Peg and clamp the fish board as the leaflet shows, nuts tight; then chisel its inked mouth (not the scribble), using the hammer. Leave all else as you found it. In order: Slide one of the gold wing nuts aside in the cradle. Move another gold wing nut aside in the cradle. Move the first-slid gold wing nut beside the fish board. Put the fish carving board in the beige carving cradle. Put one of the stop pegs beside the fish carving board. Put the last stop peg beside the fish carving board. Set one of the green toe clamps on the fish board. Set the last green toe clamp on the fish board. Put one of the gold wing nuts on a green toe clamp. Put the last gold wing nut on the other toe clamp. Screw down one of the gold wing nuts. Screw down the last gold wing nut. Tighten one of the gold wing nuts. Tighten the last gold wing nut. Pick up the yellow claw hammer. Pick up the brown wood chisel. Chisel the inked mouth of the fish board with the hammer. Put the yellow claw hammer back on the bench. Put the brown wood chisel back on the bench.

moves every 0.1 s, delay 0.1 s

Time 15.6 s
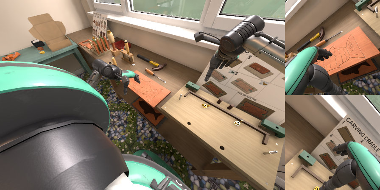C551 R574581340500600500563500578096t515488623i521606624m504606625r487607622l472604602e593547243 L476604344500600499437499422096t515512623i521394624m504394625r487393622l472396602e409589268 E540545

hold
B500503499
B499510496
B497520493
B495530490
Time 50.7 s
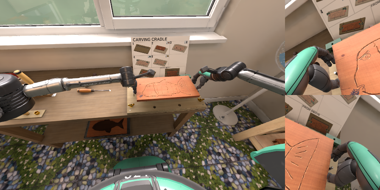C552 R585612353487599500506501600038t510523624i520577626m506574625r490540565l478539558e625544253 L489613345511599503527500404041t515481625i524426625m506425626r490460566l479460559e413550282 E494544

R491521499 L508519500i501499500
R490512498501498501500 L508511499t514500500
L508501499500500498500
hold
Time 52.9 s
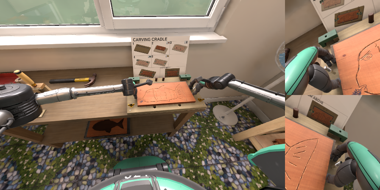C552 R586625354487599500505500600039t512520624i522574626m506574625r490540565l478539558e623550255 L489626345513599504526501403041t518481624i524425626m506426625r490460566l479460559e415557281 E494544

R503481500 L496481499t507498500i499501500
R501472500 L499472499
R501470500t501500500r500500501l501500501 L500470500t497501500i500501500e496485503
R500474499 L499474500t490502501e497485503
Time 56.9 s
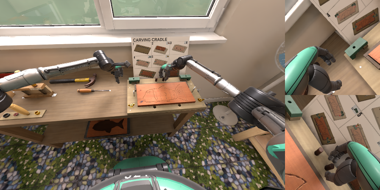C552 R541622384500600500448500585030t515524624i524569626m506569625r490540566l479539560e590565288 L463609365500600500494500400050t515486624i524421625m506421625r490460566l479460559e405545278 E494544

hold
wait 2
Rt500505500i500494500m500495500
hold
Rt500505500i500494500m500495500
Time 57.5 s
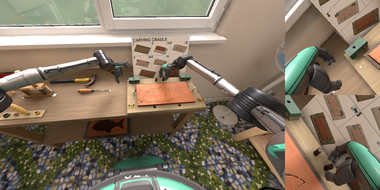C552 R541622384500600500448500585028t515525624i524568626m506568625r490540566l479539560e590565288 L463609365500600500494500400050t515486624i524421625m506421625r490460566l479460559e405545278 E494544

Rt500505500i500494500m500495500
Rt500504500i500494500m500495500
Rt500504500i500494500m500495500
Rt500505500i500494500m500495500
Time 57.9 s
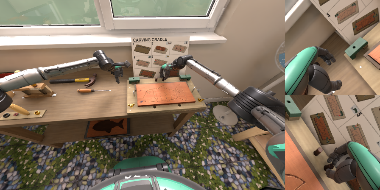C552 R541622384500600500448500585014t515532624i524559626m506561625r490540566l479539560e590565288 L463609365500600500494500400050t515486624i524421625m506421625r490460566l479460559e405545278 E494544

Rt499500500i500493500m500495500
R500500500t500503499i499497499m500498499
Rt501511497i498496498m500496498r500500498l500500498
Rt502518494i498495497m500494497r500500497
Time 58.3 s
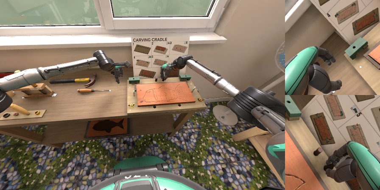C552 R542622384500600500448500585009t515531625i524554626m506558626r490540566l479539560e590565288 L463609365500600500494500400050t515486624i524421625m506421625r490460566l479460559e405545278 E494544

Rr500500497l501500497
Rt501515495m499493496r500500497
Ri498493497r500500497l501501497
Rt501511497i499494498m499494497r500500497
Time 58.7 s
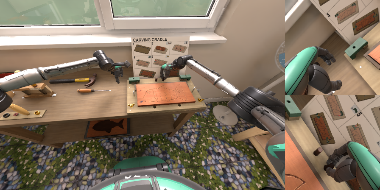C552 R542622384500600500448500585007t515535624i524555626m507559626r490540563l479539557e589565288 L463609365500600500494500400050t515486624i524421625m506421625r490460566l479460559e405545278 E494544

Rr500500497l500500498
Ri499495498r500500497l500500498
R500496500l500500498
R500489500
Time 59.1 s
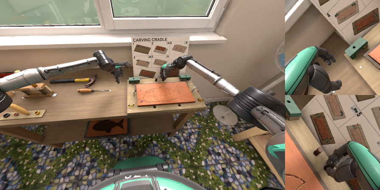C552 R541622384500600500448500585007t515534624i524554626m506559625r490540560l479540554e589565288 L463609365500600500494500400050t515486624i524421625m506421625r490460566l479460559e405545278 E494544

R500483500t501511496r500501498l500501498
R500480500
R502479495e511491498
R505477486r499501499l500501499e520490492 Le500496501
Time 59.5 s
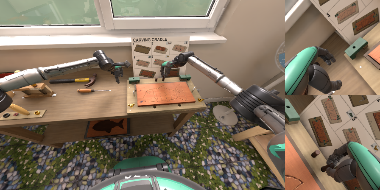C552 R541616384500600500448500585007t515535624i524554625m506559625r490541557l478541552e591563289 L463609365500600500494500400050t515486624i524421625m506421625r490460566l479460559e405545278 E494544

R510481473t501512496m500493497
R514490461t501514496i498494498r500502499
R516498453t501515495i498493497m500492496
R517500450t501516495m500491496r500501500
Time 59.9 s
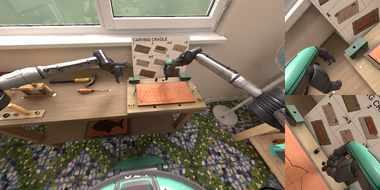C552 R545609374501600500448500585007t515535624i524554625m506559625r490542556l478542551e602560282 L463609365500600500494500400050t515486624i524421625m506421625r490460566l479460559e405544278 E494544

R516500450
R516501451
R516501451
R517500450
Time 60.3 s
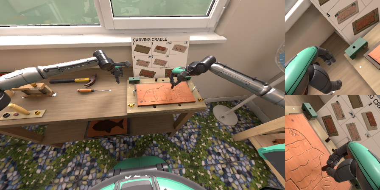C552 R552609354501600501448500585006t515535624i524554625m506559625r490543556l478542551e617555266 L463609365500600500494500400050t515486624i524421625m506421625r490460566l479460559e405544278 E494544

R517500451
R516502453
R512507463
R506516479
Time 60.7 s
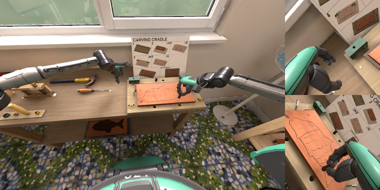C552 R559609336500600501448500585006t515535624i524554625m506559625r490543556l478542551e626542251 L463609365500600500494500400050t515486624i524421625m506421625r490460566l479460559e405544278 E494544

R502517493t501513496i499494498m500492497
R501510498t501511496i499496498m500493497
R501502500
Rt501511497
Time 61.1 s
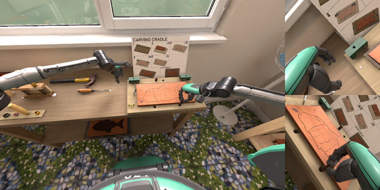C552 R561615328500600500448500585007t515535624i524554625m506559625r490543556l478542551e627539247 L463609365500600500494500400050t515486624i524421625m506421625r490460566l479460559e405544278 E494544

Ri499495499
hold
R500500500
R498503498502500498500
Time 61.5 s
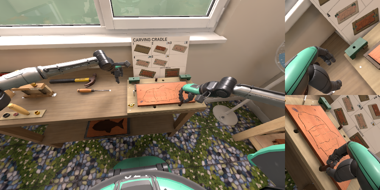C552 R561615328500600500448500585007t515535624i524554625m506559625r490543556l478542551e627539248 L463609365500600500494500400050t515486624i524421625m506421625r490460566l479460559e405544278 E494544

R496506497504500496500
R497507497504500497500
R498506499
R500507499
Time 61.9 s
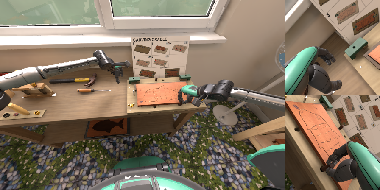C552 R560617327504600504448499585007t515535624i524554625m506559625r490543556l478542551e627540248 L463609365500600500494500400050t515486624i524421625m506421625r490460566l479460559e405544278 E494544

R500509500
R500510500
R500510500
R500506499
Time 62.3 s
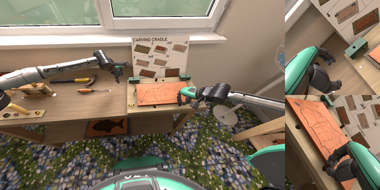C552 R560620327504600504448498585007t515535624i524554625m506559625r490543556l478542551e627542248 L463609365500600500494500400050t515486624i524421625m506421625r490460566l479460559e405544278 E494544

hold
R500500500
hold
Rt501509497i499497498m500494497
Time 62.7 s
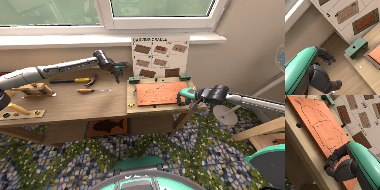C552 R560622327504600504448498585007t515535624i524554625m506559625r490543556l478542551e627542249 L463609365500600500494500400050t515486624i524421625m506421625r490460566l479460559e405544278 E494544

Rt500503499i500499499m500498499
Rt500499500i500501500m500501500
Rt500499500i500501500m500502500
Rt500499500i500502500m500502500
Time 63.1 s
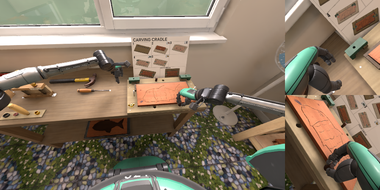C552 R560622327504600504448498585009t515533625i524555625m506559625r490543556l478542551e627542249 L463609365500600500494500400050t515486624i524421625m506421625r490460566l479460559e405544278 E494544

Rt500498500i500503500m500503500
Rt500496500i500507500m500505500r500499501l500499501
Ri500507500m500506500r500497503
Rt500499500m500504500r500498506l501498505
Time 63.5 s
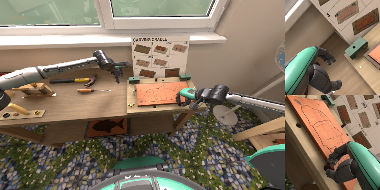C552 R560622327504600504448498585017t515530625i524560625m506564625r490542557l478541551e627542249 L463609365500600500494500400050t515486624i524421625m506421625r490460566l479460559e405544278 E494544

Ri499504501m500501501l501499504
Ri499504501m500498500r500500503l501499506
Ri500504501r500500502
Ri500504501m500498500r500500502l500499503
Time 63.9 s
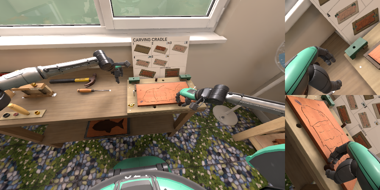C552 R560622327504600504448498585019t515529625i523562625m506566625r490540562l479540556e627542249 L463609365500600500494500400050t515486624i524421625m506421625r490460566l479460559e405544279 E494544

Rr500500502
Rr500500502l500500501
R500498500t500498500i501507501m500503500r500500502
R499486501t500495500i501510501m500506500
R497474505500499500500i501507500m500505500
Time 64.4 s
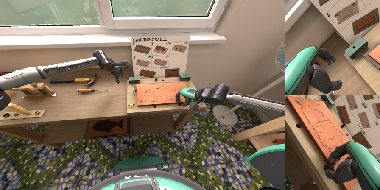C552 R560621327504600504448498585023t515529625i524568626m506565625r490540565l478539559e627542249 L463609365500600500494500400050t515486624i524421625m506421625r490460566l479460559e405544278 E494544

R488476520500498500500i500501500
R478486536499497500500i500498499e487528530
R472494546499496501500
R471497549499495501500i500498500
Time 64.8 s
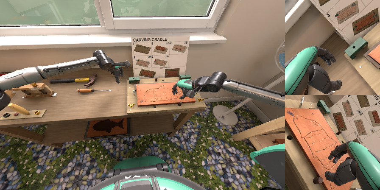C552 R554613338503600504445499583030t515525625i524570625m506569625r490540566l478539559e625546254 L463609365500600500494500400050t515486624i524421625m506421625r490460566l479460559e405544279 E494544

R471499548499495501500
R471499548499496501500
R472500548500496501500
R472500548500496501500
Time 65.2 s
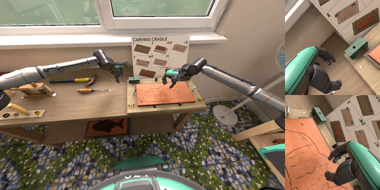C552 R541612358501600501439500579029t515525625i524569626m506569625r490540566l478539559e612559272 L463609365500600500494500400050t515486624i524421625m506421625r490460566l479460559e405544278 E494544

R472500548500496501500
R473501546500496501500
R479508536500497500500
R486516525
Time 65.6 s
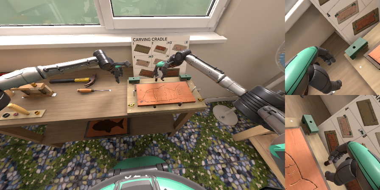C552 R530613377500600499434500575029t515525625i524569626m506569625r490540566l478539559e593563287 L463609365500600500494500400050t515486624i524421625m506421625r490460566l479460559e405544278 E494544

R493522513501500500500
R499523504
R502516500
R501506500
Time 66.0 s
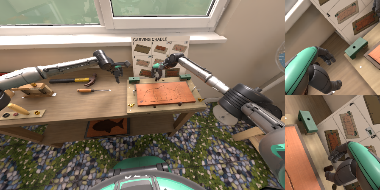C552 R527621382500600499433500575029t515525625i524569626m506569625r490540566l478539559e583565292 L463609365500600500494500400050t515486624i524421625m506421625r490460566l479460559e405544278 E494544

R501501500
hold
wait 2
R502500501
R503499501
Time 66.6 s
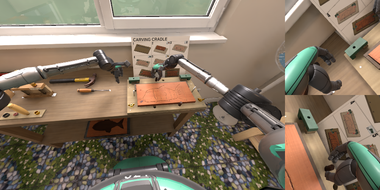C552 R527622382500600500434500575029t515525625i524569626m506569625r490540566l478539559e583566291 L463609365500600500494500400050t515486624i524421625m506421625r490460566l479460559e405544278 E494544

R502499501
hold
hold
hold
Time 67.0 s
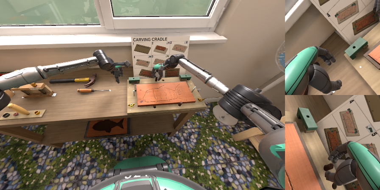C552 R528622383500600500434500575029t515525625i524569626m506569625r490540566l478539559e583566291 L463609365500600500494500400050t515486624i524421625m506421625r490460566l479460559e405544278 E494544

Rt500505500i500494500m500495500
hold
Rt500505500i500493500m500495500
Rt500505500i500493500m500495500
Rt500504500i500493500m500495500
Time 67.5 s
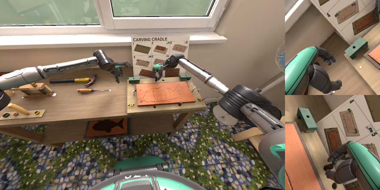C552 R528622383500600500434500575019t515529625i524563626m506564625r490540566l478539559e583566291 L463609365500600500494500400050t515486624i524421625m506421625r490460566l479460559e405544278 E494544

Rt500505500i500493500m500495500
Rt500505500i500493500m500494500
Rt500500499i500496500m500497500
Rt501507498i499496498m500497498
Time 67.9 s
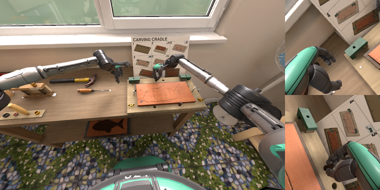C552 R528622383500600500434500575009t515533625i525555627m506559626r490540566l478539559e583566291 L463609365500600500494500400050t515486624i524421625m506421625r490460566l479460559e405544278 E494544

Rt501515495i498494497m500495497r500500497l501500497
Rt502520493i498493496m500493496
Rr500500497
Ri498492497m499491496r500500497l501500498
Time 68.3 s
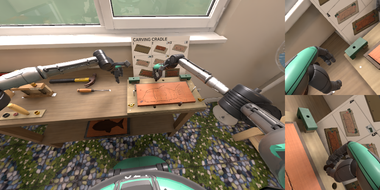C552 R528622383500600500434500575006t515535624i524554625m507559625r490540563l479539557e583566291 L463609365500600500494500400050t515486624i524421625m506421625r490460566l479460559e405544278 E494544

Rt502517494l501500498
Rr500500497l500500498
Rm500490496r500500497l500500498
hold
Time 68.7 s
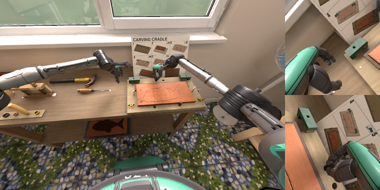C552 R528622383500600500434500575006t515535624i525553625m506559625r490540560l479539554e583566291 L463609365500600500494500400050t515486624i524421625m506421625r490460566l479460559e405544278 E494544

R500495500r500501498l500501498e502495501
R500489500
R500483500
R500481499m499490495r499501499l500501499
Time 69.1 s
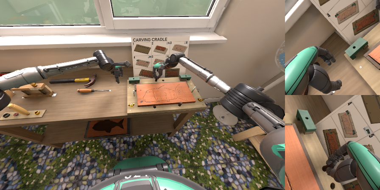C552 R528619383500600500434500575006t515535624i525553625m507559626r490541558l479540552e584564292 L463609365500600500494500400050t515486624i524421625m506421625r490460566l479460559e405544278 E494544

R499479494
R499477485
R497481473r500501499l500501499
R496490459
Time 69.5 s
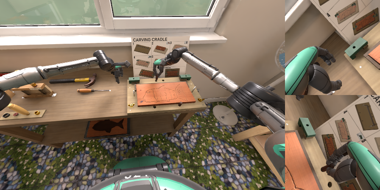C552 R527610379500600501434500575005t515535624i525553625m506559625r490541557l478541552e588562291 L463609365500600500494500400050t515486624i524421625m506421625r490460566l479460559e405544278 E494544

R494498451
R494500448e530499478
R494500448e527496478
R494501448
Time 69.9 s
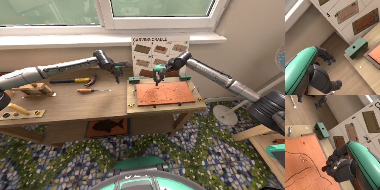C552 R525609358500600501434499575005t515535624i524553625m506559625r490542556l478542551e600562282 L463609365500600500494500400050t515486624i524421625m506421625r490460566l479460559e405544278 E494544

R494500448
R494501448
R494501450
R494502451
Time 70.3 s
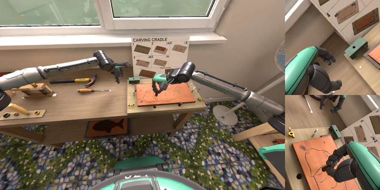C552 R523609337500600501434499575005t515535624i524553625m506559625r490542556l478542551e610561273 L463609365500600500494500400050t515486624i524421625m506421625r490460566l479460559e405544279 E494544

R496507461
R498516479
R499517493
R499510499
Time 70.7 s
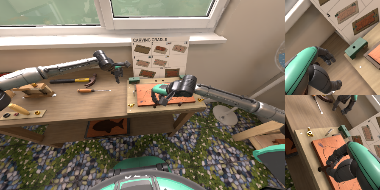C552 R522614324500600500434500575005t515535624i524553625m506559625r490542556l478542551e614561267 L463609365500600500494500400050t515486624i524421625m506421625r490460566l479460559e405544279 E494544

hold
hold
R500499499
R500501499501500500500
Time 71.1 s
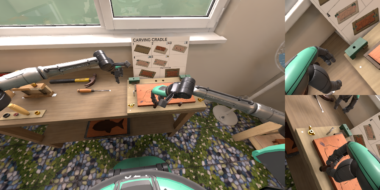C552 R521615324500600500434500575005t515535624i524553625m506559625r490542556l478542551e614562267 L463609365500600500494500400050t515486624i524421625m506421625r490460566l479460559e405544278 E494544

R499505498504500501500
R498507497504500502500
R499506498503500501500
R500506500t501516495m500490495r500501499
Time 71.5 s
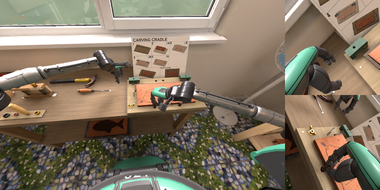C552 R521617323498600504434496575005t515535624i524553625m506559625r490542556l478542551e614563265 L463609365500600500494500400050t515486624i524421625m506421625r490460566l479460559e405544278 E494544

R500507500
R500509500
R500510500
R500508500
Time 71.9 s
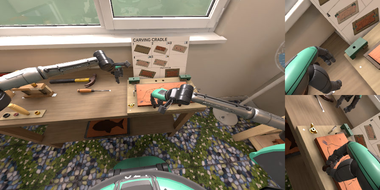C552 R521620323498600505434495575005t515535624i524553625m506559625r490543555l478542551e614564265 L463609365500600500494500400050t515486624i524421625m506421625r490460566l479460559e405544278 E494544

hold
hold
hold
Rt501508498i499497499m500495498
Rt501500500i500499500m500499500
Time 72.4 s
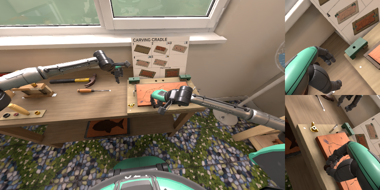C552 R521622323498600505434495575005t515535624i524553625m506559625r490543555l478542551e614565265 L463609365500600500494500400050t515486624i524421625m506421625r490460566l479460559e405544278 E494544

Rt500499500i500501500m500501500
Rt500499500i500502500m500502500
Rt500499500i500503500
Rt500498500i500503500m500503500
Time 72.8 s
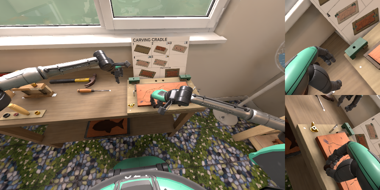C552 R521622323498600505434495575010t515533625i525554626m507561626r490543555l478542551e614565265 L463609365500600500494500400050t515486624i524421625m506421625r490460566l479460559e405544278 E494544

Rt500495500i500509500m500505500r500499504l500499503
Rt500497500i499508500m500503500
Rt500499500m500500499r500498507l501498506
Rr500499504l500499503
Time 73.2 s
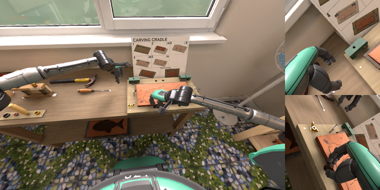C552 R521622323498600505434495575018t515530625i525560626m507565626r490542558l478541552e614565265 L463609365500600500494500400050t515486624i524421625m506421625r490460566l479460559e405544278 E494544

Rm500499500r500500504l500500503
Rr500500502l500500502
Rr500500502
Rr500500502
Rr500500502l501500501
